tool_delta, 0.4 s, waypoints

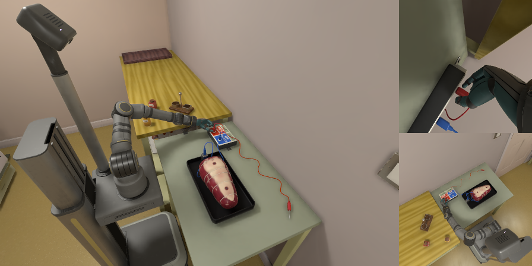R 69 721 933, 79 34 -51, 54 1 84, 14, tips 10 21 105, 12 57 105, 6 37 58. Base. Camera 772, -1 63 78, 100 2 0

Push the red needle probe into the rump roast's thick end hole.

R472491473500500500504t502497500i500503500m500500504 B500500500
